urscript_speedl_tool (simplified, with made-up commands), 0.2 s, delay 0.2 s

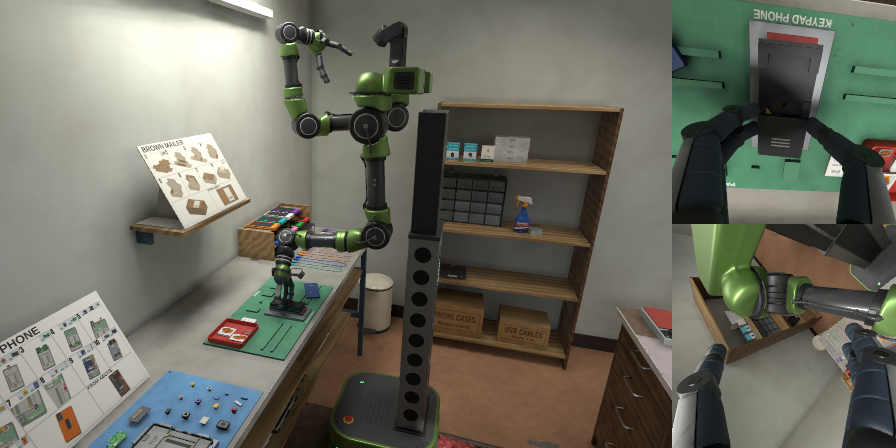R 4 -68 1811, 66 71 25, -62 70 -35, 126, tips 0 -75 146, 12 74 147, -12 74 147. L -183 789 1437, 3 100 -3, -28 -2 -96, 47, tips 0 31 144, 12 -33 146, -12 -33 146. Base. Camera 1694, 1 31 95, 100 -2 0

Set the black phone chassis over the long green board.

right: speedl(in_tool([0.000, 0.000, 0.000, 0.00, 0.00, 0.00]), a=5)
right: rq_move(0)
right: set_thumb([0.000, 0.000, 0.000])
right: set_index([0.000, 0.000, 0.000])
right: set_middle([0.000, 0.000, 0.000])
left: speedl(in_tool([0.002, 0.004, 0.006, 0.11, -0.08, 0.00]), a=5)
left: rq_move(190)
left: set_thumb([0.000, 0.000, 0.000])
left: set_index([0.000, 0.000, 0.000])
left: set_middle([0.000, 0.000, 0.000])
set_base([0.000, 0.000, 0.00])
